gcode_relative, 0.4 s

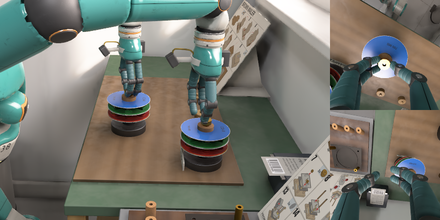R 609 -94 197, 0 0 -100, -29 96 0, 23, tips 0 -20 146, 12 20 146, -12 19 146. L 416 159 132, 0 -1 -100, -49 87 -1, 19, tips 0 19 146, 12 -18 147, -12 -17 147. Base. Camera 571 -882 567, -5 90 -43, 100 7 5

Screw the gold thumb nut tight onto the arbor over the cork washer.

T1 G91 G1 X0.0 Y0.0 Z0.0 A0.0 B0.0 C0.0 S22.9
T2 G91 G1 X-1.8 Y-0.5 Z0.2 A0.0 B-0.1 C36.2 S30.8
T2 M100 (thumb) 0.0 6.8 0.5
T2 M100 (index) 0.0 -6.4 0.2
T2 M100 (middle) 0.0 -6.3 0.2
